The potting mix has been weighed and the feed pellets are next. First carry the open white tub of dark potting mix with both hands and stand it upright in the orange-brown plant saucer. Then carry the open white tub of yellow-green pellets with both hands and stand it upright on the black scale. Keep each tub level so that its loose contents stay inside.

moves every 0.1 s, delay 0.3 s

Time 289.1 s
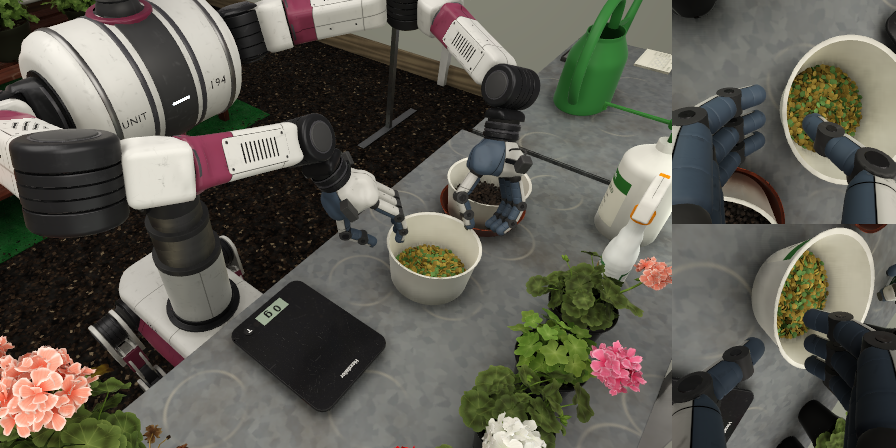C543 R518648406554584503584445505033t500474645i523525646m500525646r477525646e431576351 L564648413487587452402483495031t500525645i523476647m500476647r477476646e536584510

R505514500t500504500i500497500m500496500r500496500 L498515497t500496500i500504500m500505500r500504500
R507522501i500496500 L497522495t500498500i500501500m500502500r500501500
R508525501t500504500i500496500m500496500r500495500e509518504 L496526493t500494498i500503499m500504499r500503499
R507522501i500499500m500499500r500499500e508519503 L496523494t500499500i500501500m500501500r500501500
R505517500500500500500t500506499i500498500m500498500r500498500e506514503 L497517496t500497499i500502499m500503499r500502499
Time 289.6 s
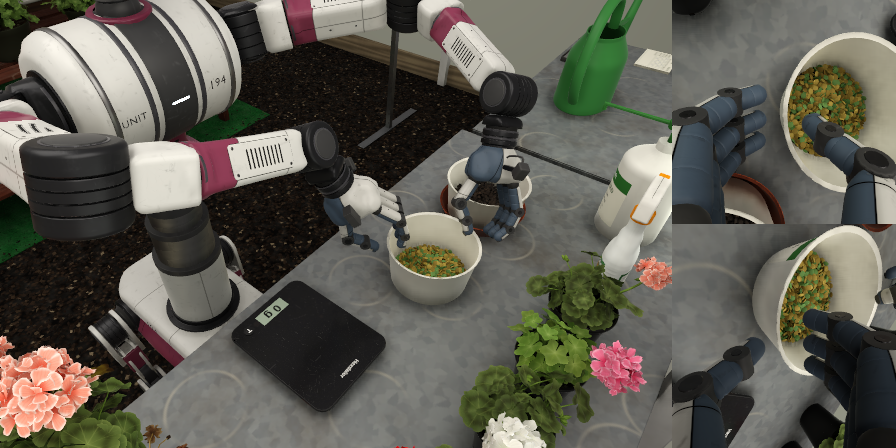C543 R519651406554584503584446505032t500474645i523524646m500524646r477525646e433578352 L564651412487587452402483495030t500525645i523477647m500477647r477477646e536585509

R503509500t500501500i500500501m500499500r500499500 L499509498t500499501i500502500m500501500r500502500
Rt500504499i500498500m500498500r500497500 L500502499t500499500i500501500m500501500r500501500
Rt500498500i500499500m500499500r500499500 Lt500495499i500502500m500503500r500502500
Rt500503500i500496500m500497500r500497500 Lt500496501i500504501m500504501r500503501
Rt500503500i500495500m500496500r500496500 Lm500505501r500503501
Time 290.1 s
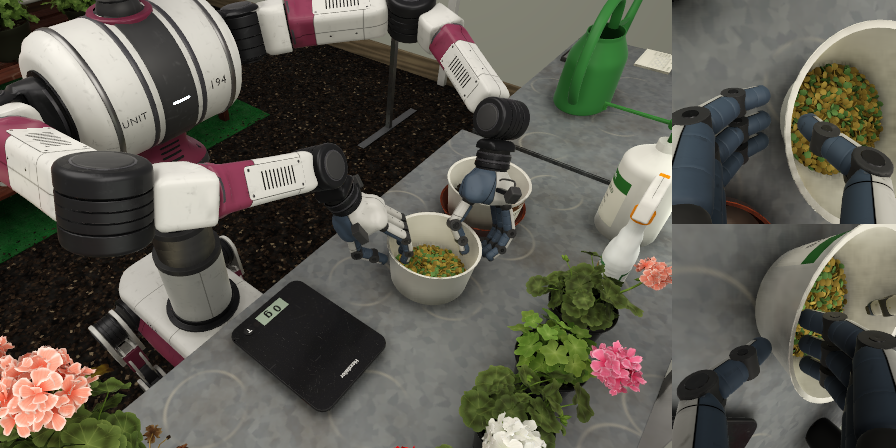C543 R522661406554584503584446505022t500480645i523521647m500520646r477520646e436585353 L562662409487587452402483495022t500521644i523480646m500481646r477480646e536589506

Ri500495500m500496500r500496500 Lt500497501i500504500m500505500r500504500
Rt500504500i500495500m500496500r500496500 Lt500496500i500506500m500506499r500505500
Ri500495500m500496500r500496500 Lt500495500i500506500m500506500r500505500
Rt500504500i500495500m500496500r500496500 Lt500495500i500505500m500506500r500505500
Ri500495500m500496500r500495500 Lt500495500i500506500m500505500r500505500
